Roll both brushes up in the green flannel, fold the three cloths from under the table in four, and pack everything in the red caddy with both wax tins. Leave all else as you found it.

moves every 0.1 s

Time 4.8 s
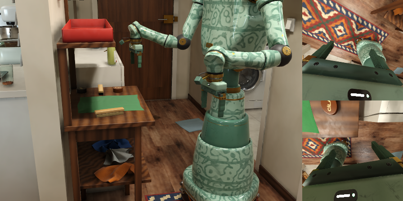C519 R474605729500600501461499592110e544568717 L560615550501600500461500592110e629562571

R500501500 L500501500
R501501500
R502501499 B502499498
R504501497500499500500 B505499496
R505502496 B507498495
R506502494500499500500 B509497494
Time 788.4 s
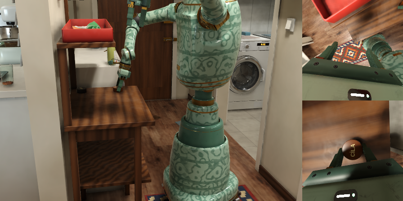C519 R447636703470595494481500598056e476542762 L481535595483598496547512587088e543491547

R505480501
R505478501
R505476501
R503474500
R502472499
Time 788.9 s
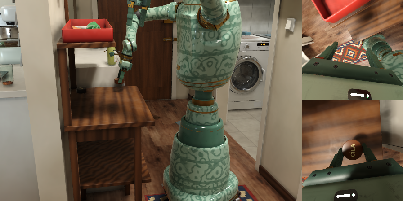C519 R450624703469595494481500598056e476535766 L481535595483598496547512587088e543491547

R503470499
R503469499
R503467499e501475503
R503466499
R503465498
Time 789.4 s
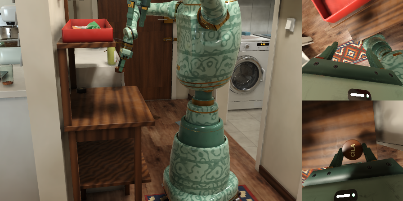C519 R451605702470595494481500598056e477524769 L481535595483598496547512587088e543491547

R503464498501500500500
R502462497
R502461497
R502462496
R501461496
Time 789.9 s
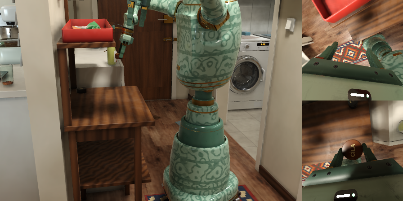C519 R452584700470595494481500598056e480512771 L481535595483598496547512587088e543491547

R501460496
R501459496
R500458496
R500457496
R500457495
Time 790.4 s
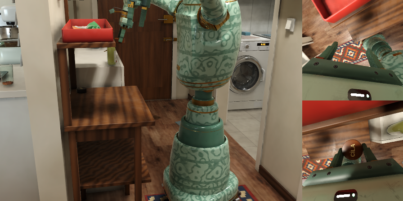C519 R453562698470595494481500598056e483499771 L481535595483598496547512587088e543491547

R499457494501501500500
R499458494
R499460494
R499462494
R499467493
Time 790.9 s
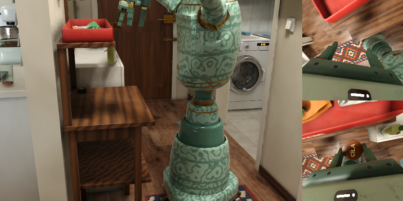C519 R452540695470595495481500598056e487488767 L481535595483598496547512587088e543491547

R498470493
R495474491
R490477490
R482481488
R475484486
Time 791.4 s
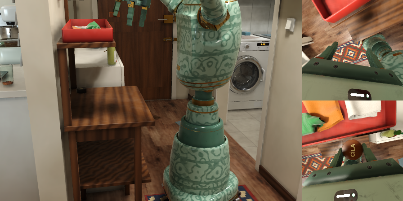C519 R448528690470595495481500598056e488481760 L482535595483598496547512587088e543491547

R473491487
R475498488
R477503491
R478505492
R480507493
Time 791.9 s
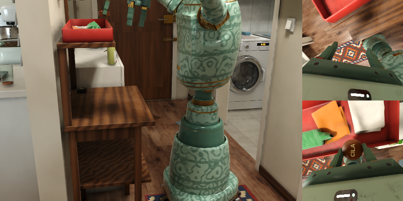C519 R433527684470595495481500598056e483483751 L481535595482598496547512587088e543491547

R483508494
R490506496
hold
R500501500
hold
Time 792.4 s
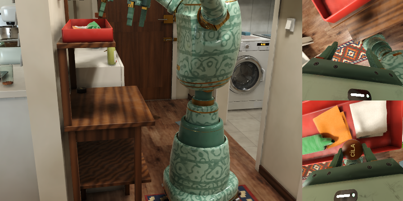C519 R430528683470595495482500598056e481485748 L482535595482598496547512587088e543491547

hold
R501502498
R501502496
R501503495
R500503494500499500500
R500504495
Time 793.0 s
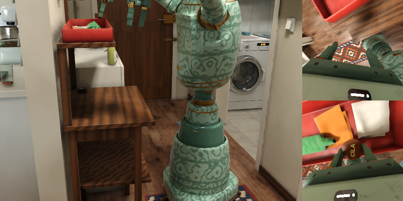C519 R430529681470595495481499598056e480485746 L482535595483598496547512587088e543491547

R500504495
R501504496
R501504496499500500500
R501504496
R501505496
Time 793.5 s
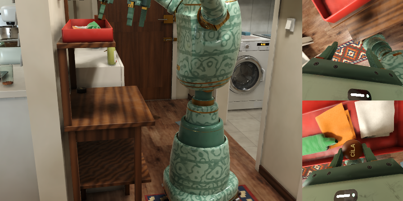C519 R429531679470595494481500598056e479486745 L481535595483598496547512587088e543491547

R501506498
R501507499
R501507499
R501507499
R501506499
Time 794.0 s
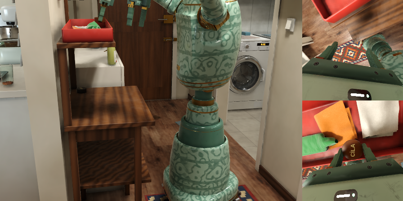C519 R430534677470595494481500598056e478487745 L481535595483598496547512587088e543491547

R500506500
R500506500
R501507500
R501507500
R501507500
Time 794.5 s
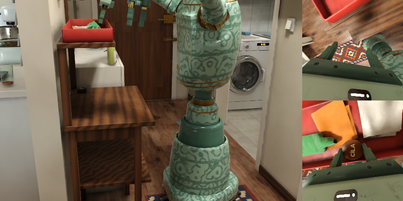C519 R430537677470595494481500598056e478489745 L481535595483598496547512587088e543491547

R501506500
R501506500
R501505500
R501504500
hold
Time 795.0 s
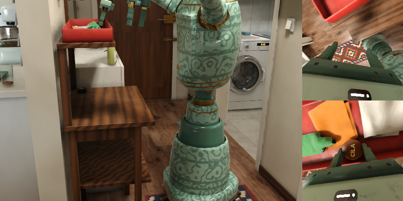C519 R430540677470595494481500598056e477490745 L481535595483598496547512587088e543491547

hold
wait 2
R500502501
R500504501
R501505500
R501505500
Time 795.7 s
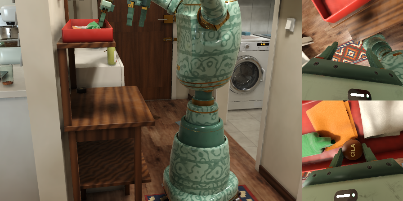C519 R430541677470595494481500598056e477490745 L481535595483598496547512587088e543491547

R501506500
R501507500
R501507500
R500507500
R500506500
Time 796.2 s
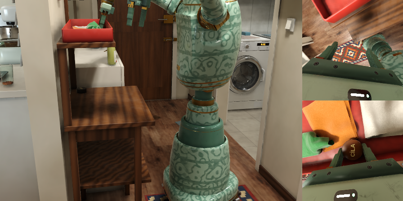C519 R430544677470595494481500598056e476492745 L481535595483598496547512587088e543491547

R501506501
R501501500
R500498500
hold
hold
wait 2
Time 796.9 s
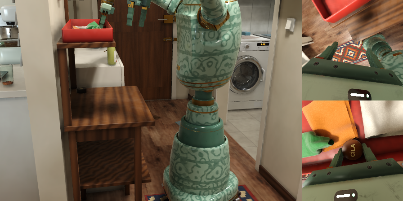C519 R430544677470595494481500598056e476492745 L481535595483598496547512587088e543491547

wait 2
R500499501500500501500
R500498502
R501497502
R501498502
R501498503
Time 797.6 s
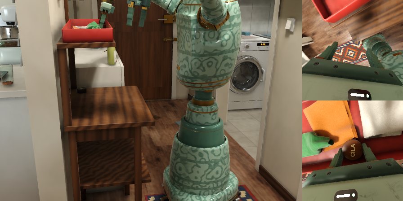C519 R430543678469595494481500598056e477491746 L481535595483598496547512587088e543491547

R500498503
R500498504
R500499504
R500500504
R500500505
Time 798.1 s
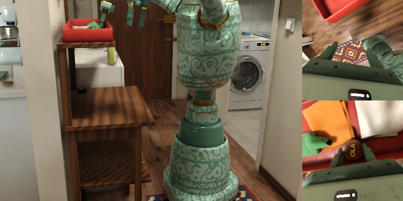C519 R429542680469595494481500598056e477491748 L481535595483598496547512587088e543491547

R500501506
R500501506
R500501506
R499501506
R499502505
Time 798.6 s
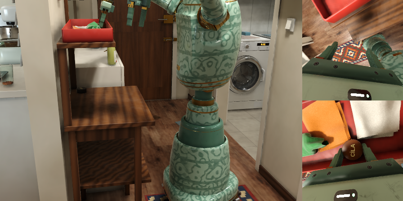C519 R429542683469595494481500598056e478491750 L481535595483598496547512587088e543491547

R500502505
R500503504
R500504502
R501505501
R501506501
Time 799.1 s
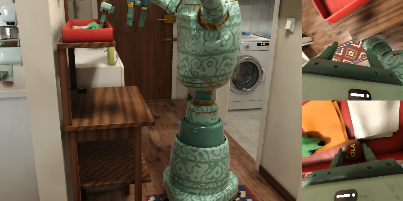C519 R429544684469595494481500598056e478492752 L481535595483598496547512587088e543491547

R500506501
R500506500
R500505500
R501501500
hold
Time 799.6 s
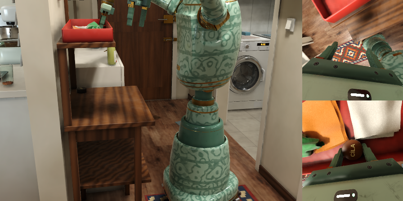C519 R429545684469595494481500598056e477493752 L482535595483598496547512587088e543491547

hold
hold
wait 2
R500501500500500500512
hold
hold
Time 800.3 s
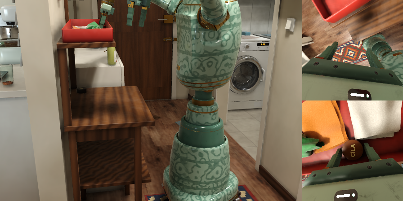C519 R428545684469595494481500598068e477493752 L481535595483598496547512587088e543491547

hold
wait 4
R502489501
R503477501500500500505
R504470501
R504471502501500500506
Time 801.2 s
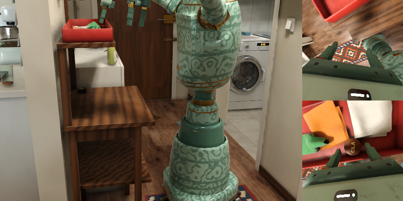C519 R430536685469595494481500598080e479489752 L482535595483598496547512587088e543491547

R505472503
R505474503
R504484502
R502495501
hold
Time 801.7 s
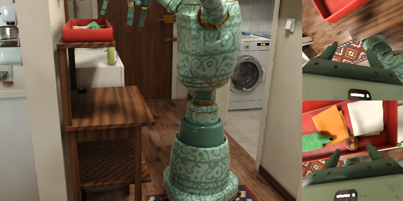C519 R431527686469595494481500598080e482484751 L482535595483598496547512587088e543491547

hold
hold
R509500504
R518499509
R523498512
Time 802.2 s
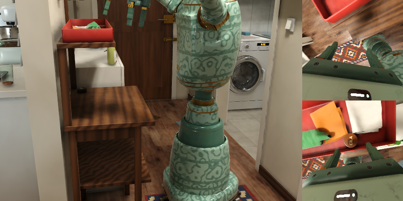C519 R436526688469595494481499598080e483484754 L481535595483598496547512587088e543491547

R524499512500500499500
R524501512
R523503512
R523511513
R523520513
